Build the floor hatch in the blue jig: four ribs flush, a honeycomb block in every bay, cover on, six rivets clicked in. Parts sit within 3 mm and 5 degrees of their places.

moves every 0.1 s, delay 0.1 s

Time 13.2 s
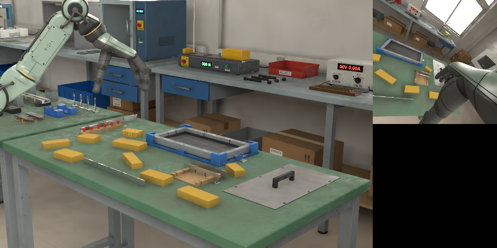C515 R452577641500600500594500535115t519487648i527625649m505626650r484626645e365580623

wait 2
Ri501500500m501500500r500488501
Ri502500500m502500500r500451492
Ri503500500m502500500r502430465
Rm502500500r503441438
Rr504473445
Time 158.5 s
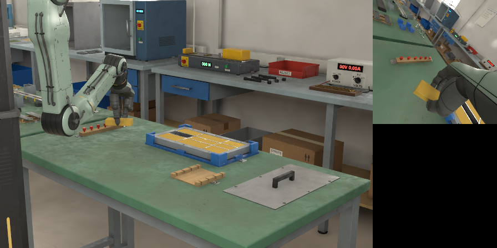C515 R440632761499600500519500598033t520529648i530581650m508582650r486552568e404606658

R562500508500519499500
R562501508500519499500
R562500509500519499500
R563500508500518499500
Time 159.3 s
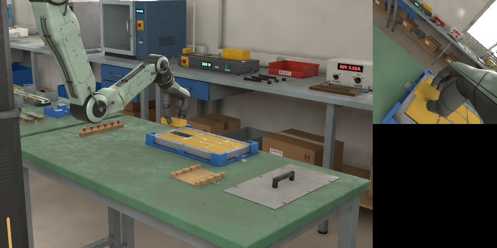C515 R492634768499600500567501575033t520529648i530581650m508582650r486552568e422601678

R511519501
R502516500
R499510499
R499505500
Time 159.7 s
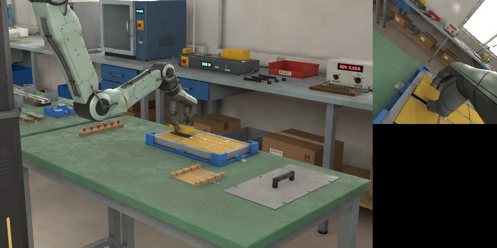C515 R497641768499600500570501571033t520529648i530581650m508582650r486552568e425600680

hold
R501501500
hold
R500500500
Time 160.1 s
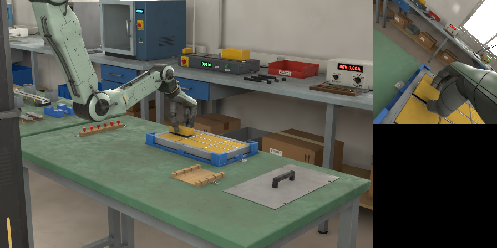C515 R497642768500600500570500571033t520529648i530581650m508582650r486552568e424600679

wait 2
R500501499
R499502499
R499503499500501499500
R499505500
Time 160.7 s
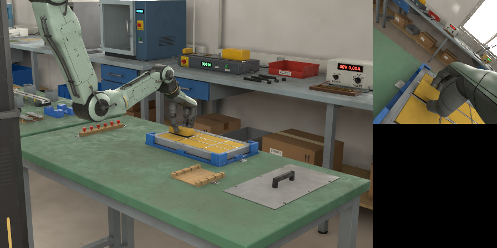C515 R497642768500600500571500571033t520529648i530581650m508582650r486552568e424600679

R500506500500500500500t500515497m500493498r500500499
R500506500
R500504500
hold
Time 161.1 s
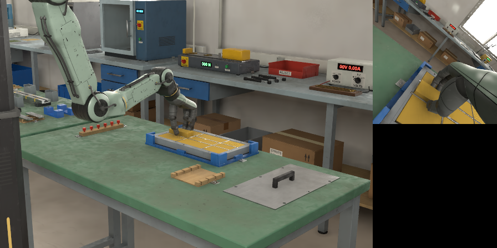C515 R497645768500600500571500571033t519529648i530581650m508582650r486552567e424600679

hold
R500501500
hold
Rt500508499i500496499m500496499
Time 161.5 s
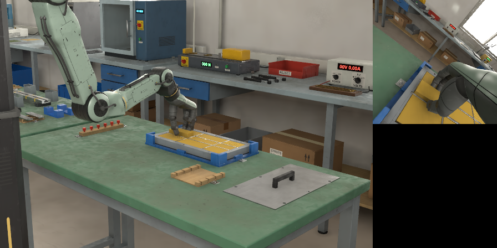C515 R497645768500600500571500571033t519529648i530581650m508582650r486552567e424600679

Rt500501500i500500501m500499500
R500500500t500499500i500501500m500501500
hold
R500499500t500500499i500502500m500501500
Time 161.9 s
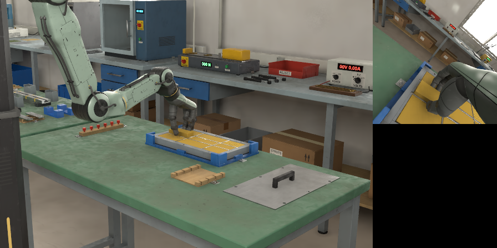C515 R497645768500600500571500571036t519527649i530582650m508583650r486552567e424600679

R500497500t500499500i500502500m500501500
R500492500t500496500i500504500m500505500
R500487500
R500482500t500498500i500503500r500498504
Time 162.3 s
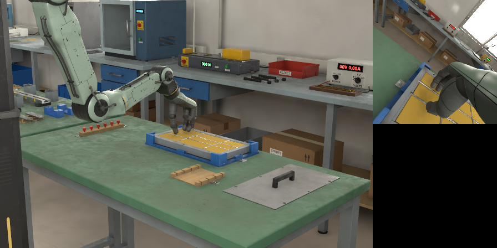C515 R497642768500600500571500571042t519525649i531585650m508586650r486552567e424600679

R500478500r500499506
R500479500t501501500r500499507
R500485500r501499507
R500492500r501499506
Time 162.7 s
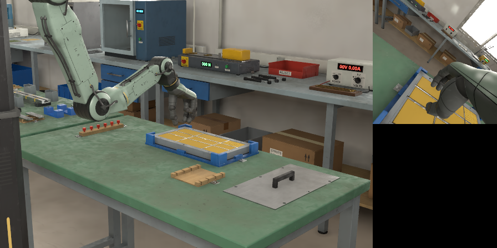C515 R497634768501600500571499571044t519524649i531587650m508588650r486550574e425600680

Rr500499505
hold
Rr500499501
hold
hold
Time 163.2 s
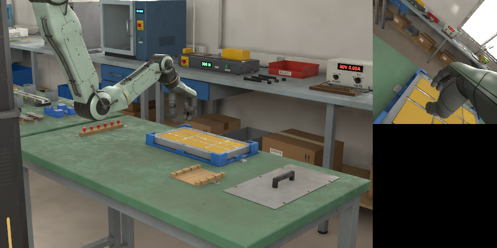C515 R497633768500600500571500571044t519525649i531587650m508588650r486549580e425599680

R507500491500504500500t500503500i500496500m500496500
R515500480500508500500i500498500m500498500
R524500466500513500500t500508499i500495499m500496499r500500498
R532500456500517500500t500501500i500499500m500498500r500500501
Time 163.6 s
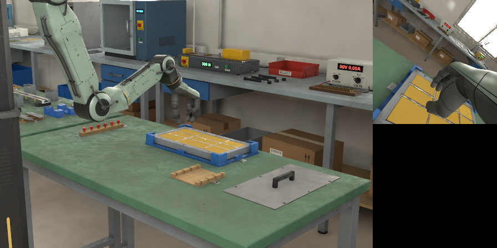C515 R501633762500600500576500564039t520527648i531585650m508586650r487548579e425600679

R536501451500519500500t500502500i500497500m500497500r500500501
R537501449500520500500t501507499i500496499m500495499r500501498
R537501449500520500500t500499501i500501500m500500499r500501500
R537501449499520500500m500502500r500500501
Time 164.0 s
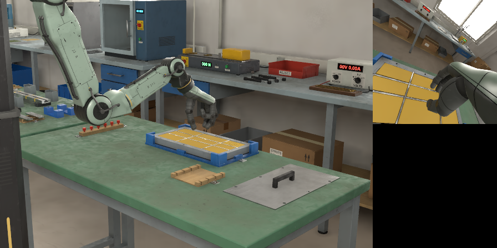C515 R517633740500600501592500540028t520533648i531580649m508581649r487549578e426601673

R538501448499520500500t499495501
R538501448499520499500i500501500
R538501448499520499500
R537501449499520499500
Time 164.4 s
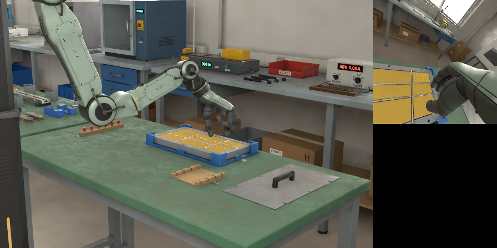C515 R533634717500600501599500510036t519528649i531584650m508584650r487549580e431601669

R537500449499521500500
R538500449499521500500
R538501449499520499500
R537501449499520499500
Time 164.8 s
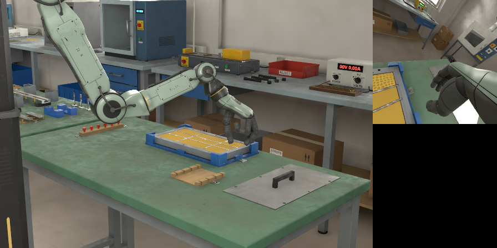C515 R549634695499600501598501479036t519528649i531584650m508584650r487548580e440598667

R537500448499520499500
R538500449499520500500
R538500449499520500500
R538501450499520499500
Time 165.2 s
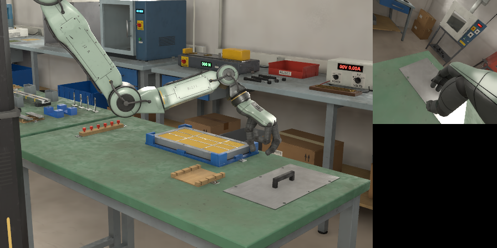C515 R565634672499600501587501451036t519528649i531584650m508584650r487549580e452592664

R534506455499518499500
R528511461499515499500
R518516475499510499500
R508518491
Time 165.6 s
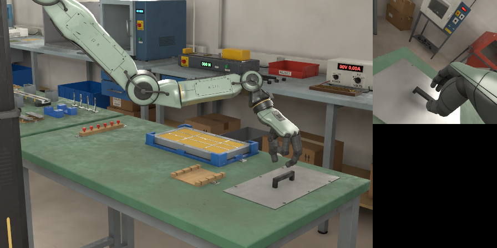C515 R579638653499600500572501431036t519528649i531584650m508584650r487549580e467582661

R501515500500501499500
R500509501
hold
R500501500
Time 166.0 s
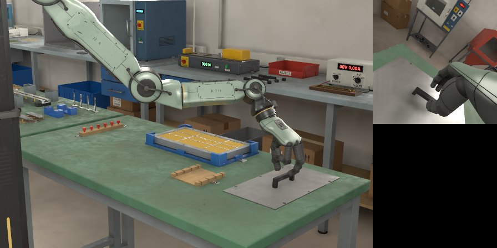C515 R580644652500600500571500429036t519528649i531584650m508584650r487549580e470579660

hold
hold
hold
hold
R498505502t500503500i500499500m500499500
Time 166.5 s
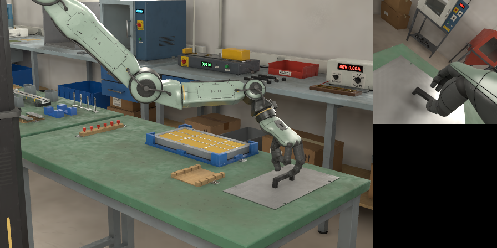C515 R580644652500600500571500429036t519528649i531584650m508584650r487549580e470579660

R497510504499500500500t500506500i500496500m500496500
R498514503t500506500i500495500m500495500
R500514502t500506500i500495500m500495500
R500511500t500505500i500495500m500495500
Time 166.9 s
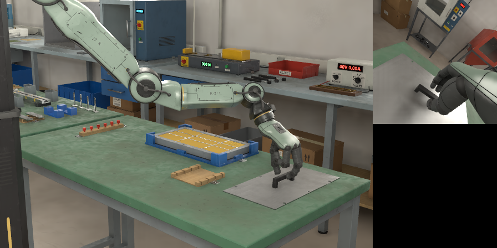C515 R579648653500600499571499429028t519533649i531581650m508581650r487549580e469580661

R500507500t500505500i500495500m500495500
R499504499t500505500i500495500m500495500
Rt500505500i500495500m500495500
Rt500505500i500495500m500495500
